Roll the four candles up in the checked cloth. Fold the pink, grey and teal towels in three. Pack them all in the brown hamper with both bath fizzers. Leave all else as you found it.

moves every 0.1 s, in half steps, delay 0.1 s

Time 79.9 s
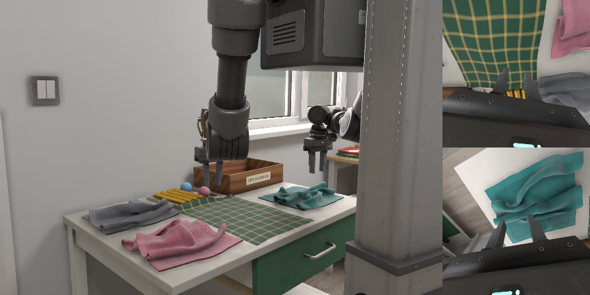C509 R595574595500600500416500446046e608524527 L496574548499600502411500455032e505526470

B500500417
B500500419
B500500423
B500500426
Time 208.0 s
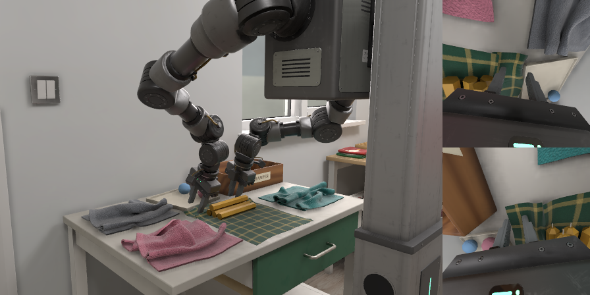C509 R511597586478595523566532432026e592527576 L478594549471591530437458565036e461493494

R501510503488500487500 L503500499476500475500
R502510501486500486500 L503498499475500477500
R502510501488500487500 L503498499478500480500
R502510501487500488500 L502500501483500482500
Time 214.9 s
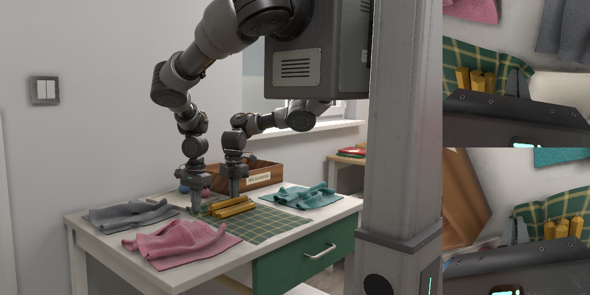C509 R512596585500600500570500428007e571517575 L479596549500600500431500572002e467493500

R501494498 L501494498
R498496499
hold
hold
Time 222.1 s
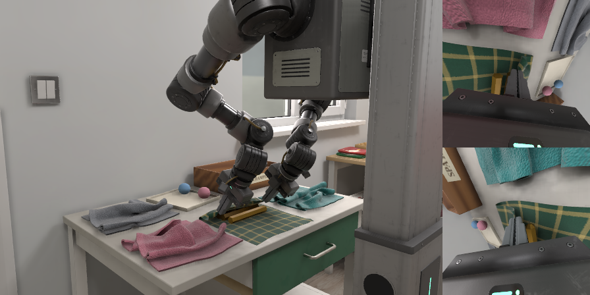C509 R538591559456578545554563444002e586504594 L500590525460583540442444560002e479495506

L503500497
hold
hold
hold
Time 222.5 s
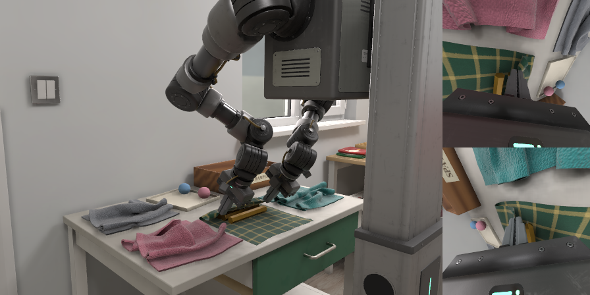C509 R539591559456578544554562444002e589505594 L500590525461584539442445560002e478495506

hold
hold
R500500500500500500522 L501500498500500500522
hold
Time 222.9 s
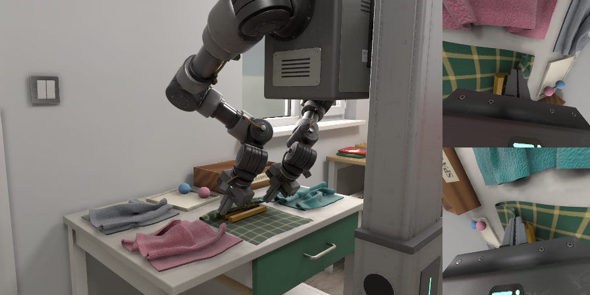C509 R539591559456578544554562444002e588505594 L501590525461584539442445560002e478495506

hold
hold
hold
hold
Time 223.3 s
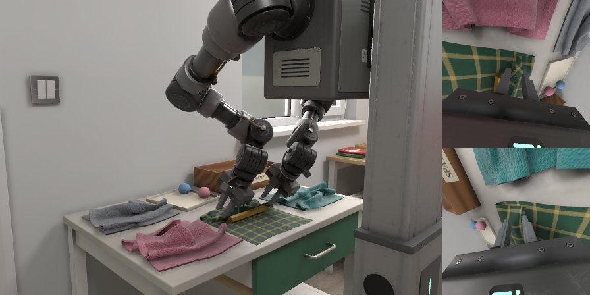C509 R539591559456578544554562444024e588505594 L501590525461584539442445560024e479495506

hold
hold
R501494498 L500494500
R501488496499500497500 L501488498
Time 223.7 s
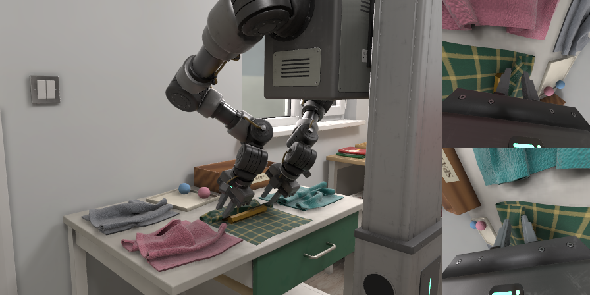C509 R539591559456578544554562444024e588505594 L501590525461584539442445560024e479495506

R506484491497500497500 L502482494499500497500
R513480490496500494500 L508478490497500497500e500480511
R514476486494498493500 L510476487495500496500e508470518
R518476481490498492500 L514478482496500494500e514464523
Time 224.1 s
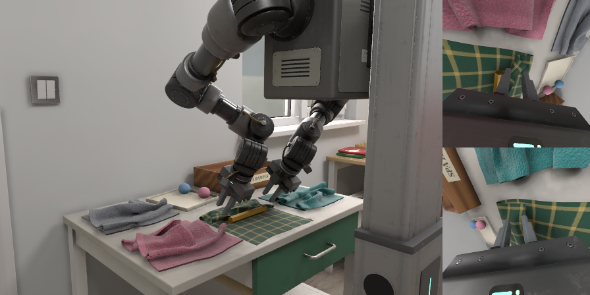C509 R540587557459581542556559442024e598510594 L501586523463585538441447561024e478493506

R518476477489500491500 L518478477494500493500e508472516
R521476474487500488500e624590401 L525480471491500490500e503478510
R528476468485500483500e606588377 L533480461488500487500e506470513
R530476463481500482500e580580362 L538482453484500485500e508466516
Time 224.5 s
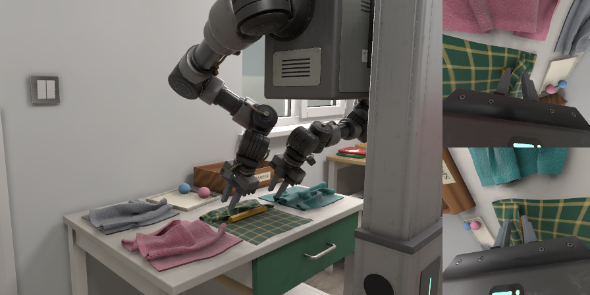C509 R545582552466587535561548438024e625527579 L506582518468589533438454563024e480487510

R537482457480500481500e549568362 L546486445479500483500e501478509
R540486454479500478500e523550384 L549490442478500480500e486492497
R542494450477500478500e505532412 L549498442479500478500e478504489
R538504448477500478500 L545506447479500478500
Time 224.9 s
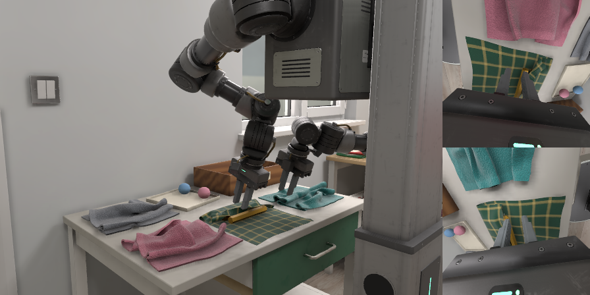C509 R554579544480596520567528432024e638542551 L515579507480596521433471568024e480482512

R539518447479500478500 L544518449477500478500
R538528448479502478500 L543528453479500478500
R535532456481502482500 L538532459481500482500e468548461
R527528466486500486500 L528528468484500485500e476544464
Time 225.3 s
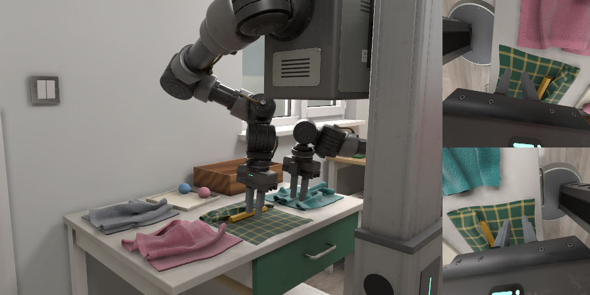C509 R562583533495600504570506429024e639545538 L524583497495600506430492571024e475487507

R517518479493500491500 L516516481
R506506491497500497500 L505508493497500497500
R500500500
L500500500
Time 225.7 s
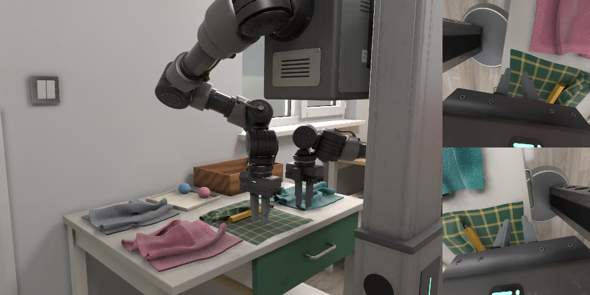C509 R565586529500600500570499429024e639546533 L527586494500600500430500572024e472493502

hold
hold
R505510498 L499510493
R512522496 L496522483
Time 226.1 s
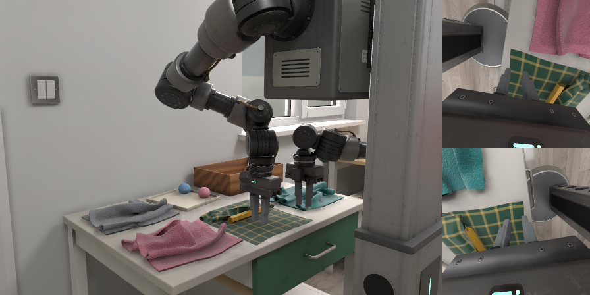C509 R565586529500600500570500429024e639546533 L527586493500600500430500572024e471493502

R520532493 L495532474
R521536491 L494536472
R516534493 L496534477
R510528497 L497528486e492532473
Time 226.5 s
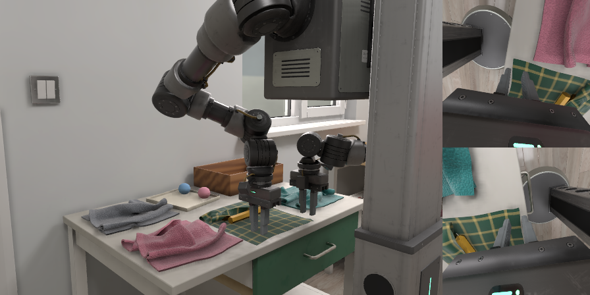C509 R569593528500600500570499429024e644546530 L526593489500600500430500572024e470499498

R504522500 L500522496e493530474
R501518498 L500518500e495524476
R498512499 L500512500e498516484
R500506500 L500506500
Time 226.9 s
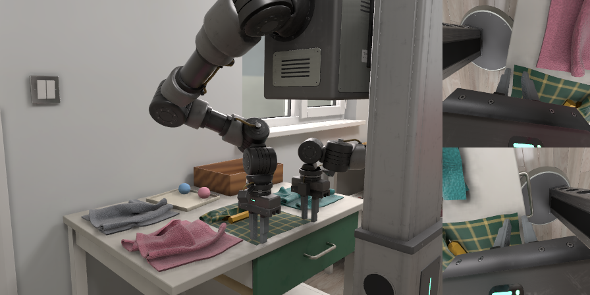C509 R569598528500600500570499429024e645545527 L526597487500600500430500572024e469505493

hold
hold
R500500500
L500500500
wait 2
R500504500 L500502500
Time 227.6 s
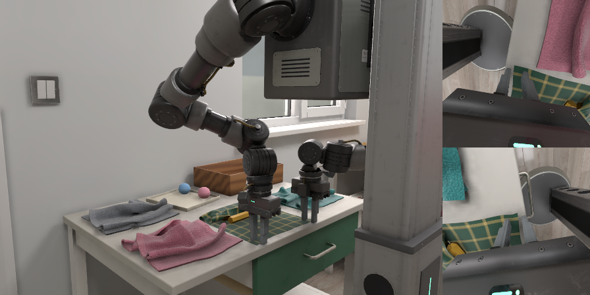C509 R569598528500600500570500429024e645545526 L526598487500600500430500572024e469506492

L500504500
R500506500 L500506500
R500506500
L500506500
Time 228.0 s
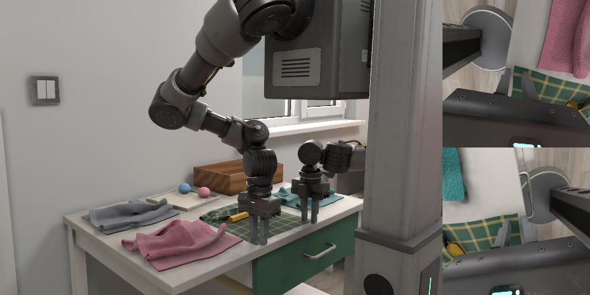C509 R569599528500600500570500429024e645545526 L526598487500600500430500572024e469506492

R500504500500500500500
hold
L500506500498500499500
hold
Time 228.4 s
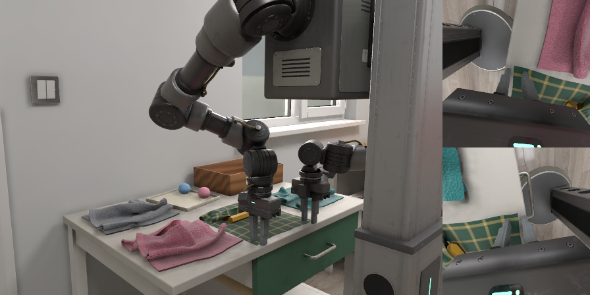C509 R569599528500600500570500429024e645545526 L526599487500600501430499572024e469506492

hold
R500504500500500500497 L500506500500500500497
L500504500
R500504500500500500497 L500504500498500499497
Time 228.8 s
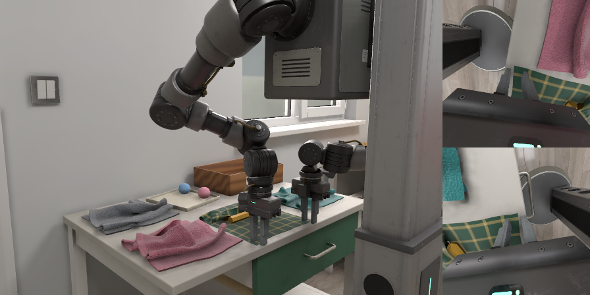C509 R569599528500600500570501429022e645545526 L526599487499600500430499572024e469506492

R501504498498500499497 L500504500499500497497
hold
R503504499499500497497 L501502498500500500497
hold
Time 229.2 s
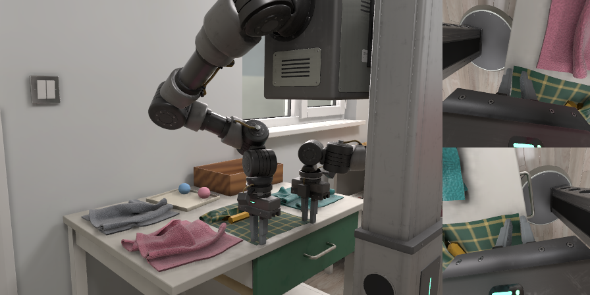C509 R569599528499600500570500428016e645545526 L526599488500600500430500572017e468506492

R503506499500500500497 L501504498498500499497
hold
R503504499500500500497 L501504498500500500497
hold
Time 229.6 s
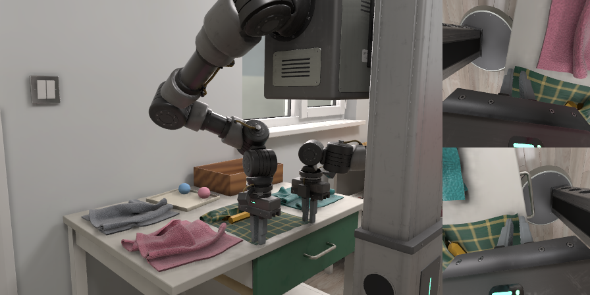C509 R569599528499600500570501429014e645545526 L526599488500600500430500572013e469506492

R500504500499500497497 L500504500498500499497
hold
L500504500500500500497
R502506501500500500497
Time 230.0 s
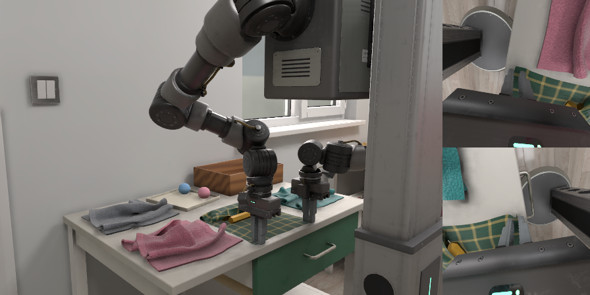C509 R569598528500600500570500429012e645545526 L526598488500600500430500572010e469506492

L501504498500498500497
hold
L500504500498500499497
R502506501500502500497
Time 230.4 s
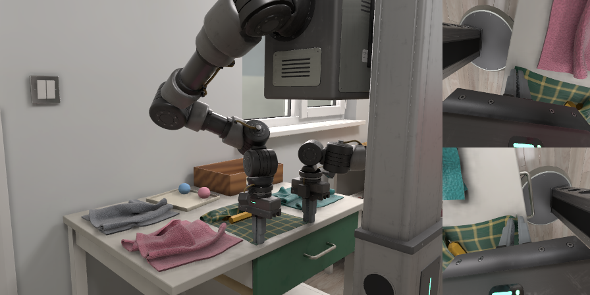C509 R569599528500600500570500429010e645545526 L526599487500600500430500571000e469506492

hold
hold
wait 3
L500494500
L499488502
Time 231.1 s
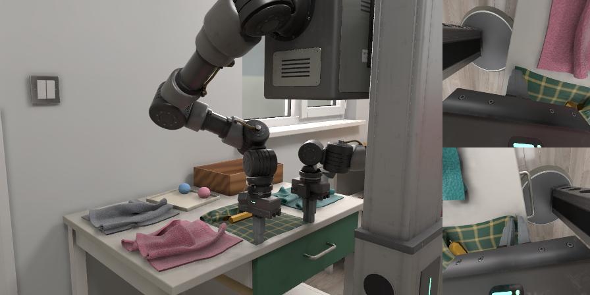C509 R569598528499600500570501428009e645545526 L526598487500600500430500572000e469506492

L499488502
hold
hold
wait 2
R500500500500500500500
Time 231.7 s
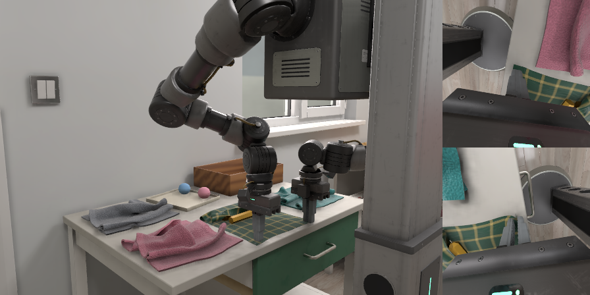C509 R569598528499600500570501428009e645545526 L526597487500600500430500572000e469505493

hold
R500502500500500500495
hold
R500500500
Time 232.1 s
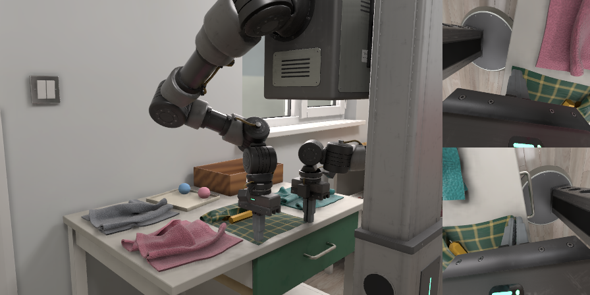C509 R569598528499600500570501428003e645545527 L526597488500600499430500572000e469505493

hold
hold
L504498506500500500526
L506498511
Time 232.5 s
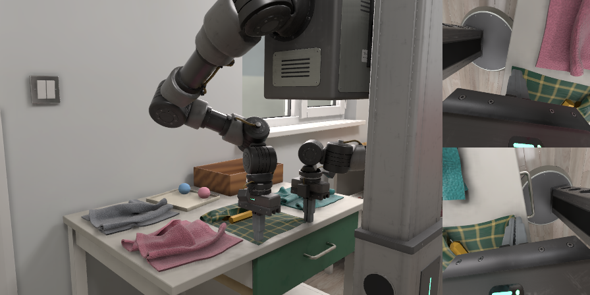C509 R569598528499600500570501428002e645545527 L526597488500600499430500572000e469505493

L508498512
L507500509
L504500506
L503504503
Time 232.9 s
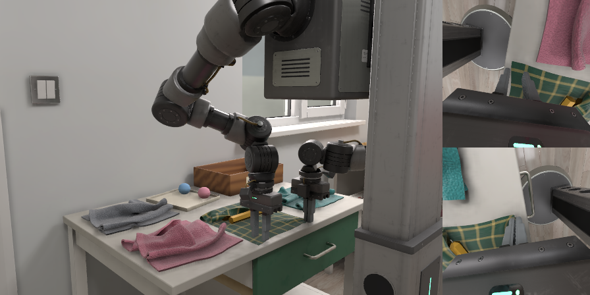C509 R569598528499600500570501428002e645545527 L527596490500600499430500572026e470505494

L501508503
L502510501
L500508500502500501500
hold
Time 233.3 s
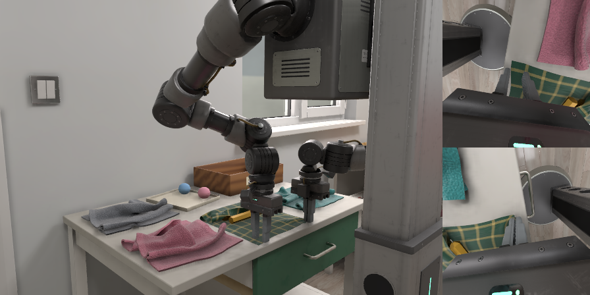C509 R569598528499600501570501428002e645545527 L528598490500600500430500572026e471505494

hold
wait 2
L500502500
L500504500
L500506500
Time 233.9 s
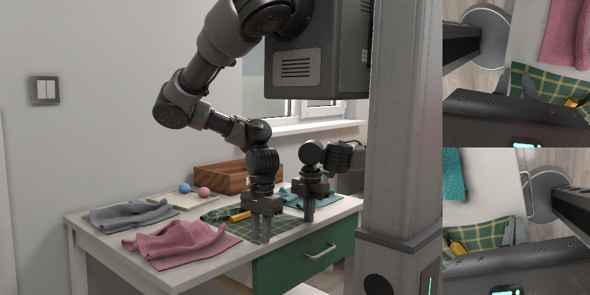C509 R569598528499600501570501428002e645545527 L528598490500600500430500572026e471506494

L500506500
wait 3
L500504500501500498497
hold
hold
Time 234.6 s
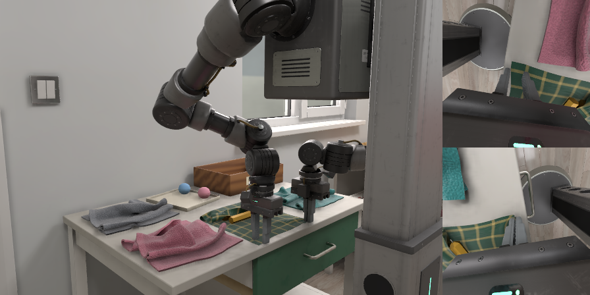C509 R569598528499600501570501428002e645545527 L528599490500600500430500572026e470506493

L500504500500500500497
L500504500500500500497
L500504500500500500497
L500504500500500500497
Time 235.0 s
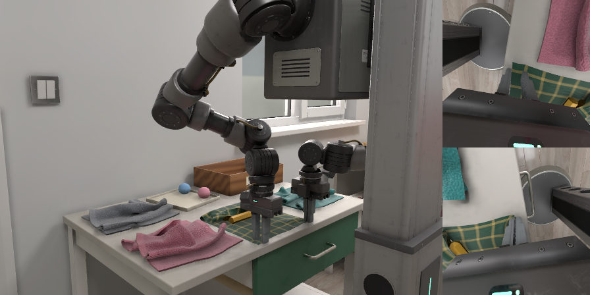C509 R569598528499600501570501428002e645545527 L528599490500600500430500572021e470506493

L500504500500500500497
hold
L500504500500500500497
hold
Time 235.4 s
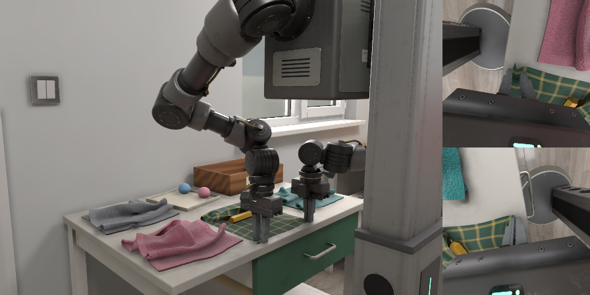C509 R569598528499600501570501428002e645545527 L528599490500600500431500572018e470506493

L501504498500500500497
hold
L501504498498500499497
hold
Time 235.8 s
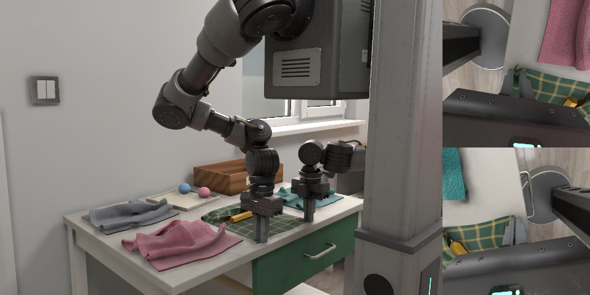C509 R569598528499600501570501428002e645545527 L528599490500600501431499572013e471506493

L500504500500498500497
hold
L500504500500500500497
hold
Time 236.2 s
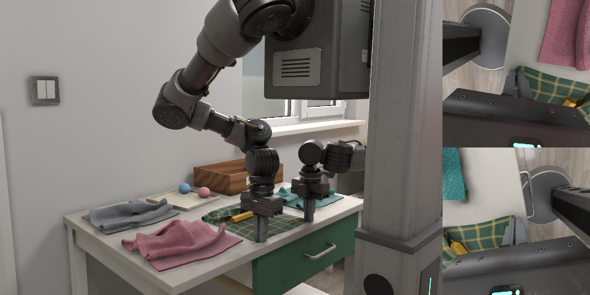C509 R569598528499600501570501428002e645545527 L528599490500600500430500572008e471506493

hold
hold
hold
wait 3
R499496502502500501500 L498498499502500501500
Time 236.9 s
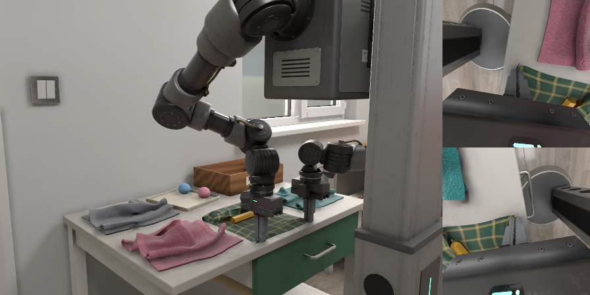C509 R569598528499600501570501428002e645545527 L528598490500600500431500572003e471506493

R499490504503500503500 L497492501503498503500
R495480507504500506500 L494482504506498507500
R492472510506500507500 L493474508508500507500
R490470513508500507500 L491468511508500507500
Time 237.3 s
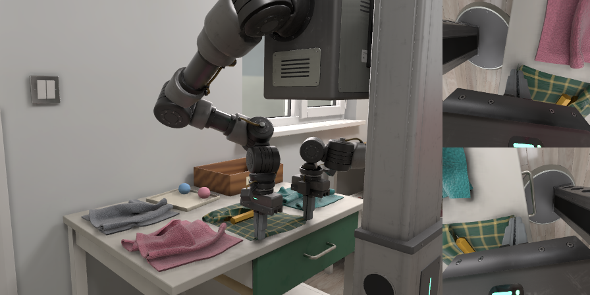C509 R568596529497600503570505428002e646545530 L527596491497600503430495571002e471505495

R488468514510500508500 L490468513508500507500e523464539
R484464517510500508500 L485464516509500510500e531450551
R480460522509500510500 L481460520511500511500e534448550
R478458523509500510500 L477458525511500511500e533444546
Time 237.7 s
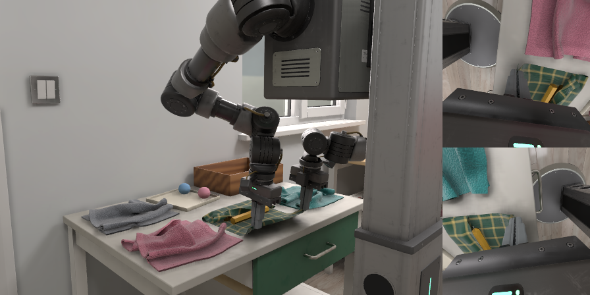C509 R565588532491599510569514429002e646543540 L524589494491599510431487571002e475498502

R474456526511500511500 L474458526511500511500e531438545
R471458529510500508500 L474458528507500509500e519442533
R471464529507500505500 L471464529506500507500e497452518
R469470533503500503500 L469470533
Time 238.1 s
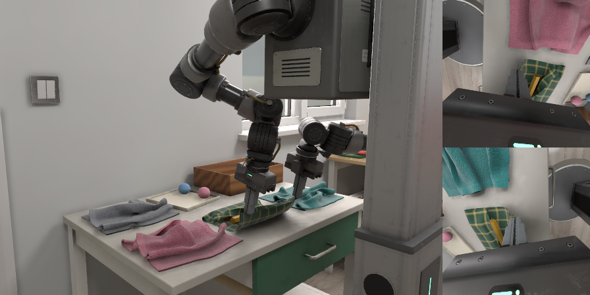C509 R560580538484597516568523430002e642541548 L519580500485597516432478570002e481486511

R467474534 L467476534
R466480536 L465480538
R462480541501500498500 L463480539498500499500
R461484543499500497500 L461482543
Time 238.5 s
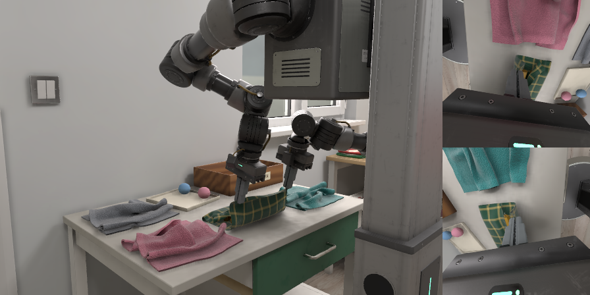C509 R553575545483597517568524430002e636543548 L512575507484597517432476570002e474479510

R461486543497500497500 L461486543497500497500
R465490540 L462492541497500497500
R465496538499500497500 L464496535497500497500e456492469
R468504537495500496500 L467504534495500496500
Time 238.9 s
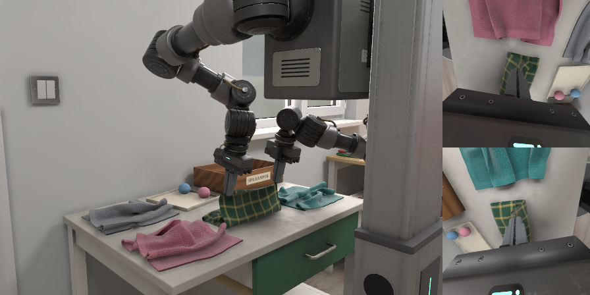C509 R545572554485598515568521430002e626546546 L505573515485598515432479570002e464473504

R469510533494500493500 L469510533494500493500
R470516531493502491500 L470518531491500490500
R470522531491502490500 L471522529489500489500
R474526528489500489500 L474526528489500489500
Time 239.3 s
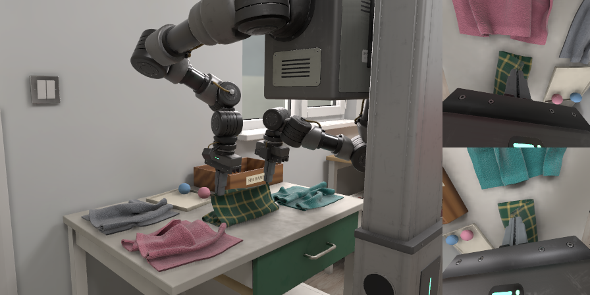C509 R539575561491599510569513429002e616547544 L498575522491599509431487571002e457473499

R476526527489500489500 L476526527489500489500
R478526523489500489500 L478526523489500489500
R481522520489500489500 L480522522489500489500
R482520519489500489500 L482520519489500489500
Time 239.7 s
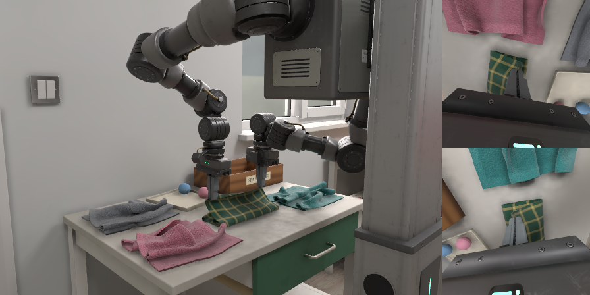C509 R534580566498600501570502428002e605547541 L493580528499600501430498572002e455476496

R482518519491500490500 L482518519491500490500
R482516519491500490500 L482516517490500492500
R484514517492500493500 L485516516490500492500
R487514516492500493500 L485516516490498492500
